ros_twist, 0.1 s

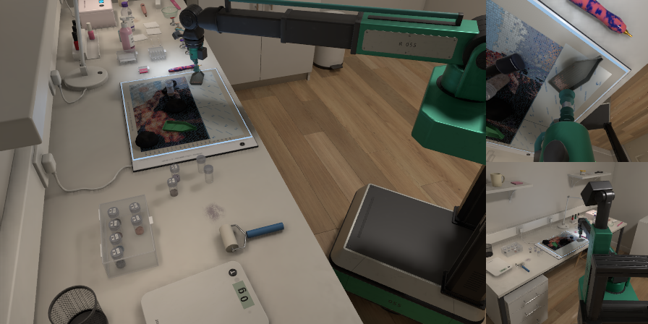R 902 122 55, 0 0 -100, 0 -100 0, 40. Camera 165 1169 752, 35 -66 -67, -89 -46 0

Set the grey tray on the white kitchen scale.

twist: {linear: {x: 0.018, y: -0.043, z: -0.059}, angular: {x: 0.00, y: 0.00, z: 0.00}}
gripper: {position: 0.040}
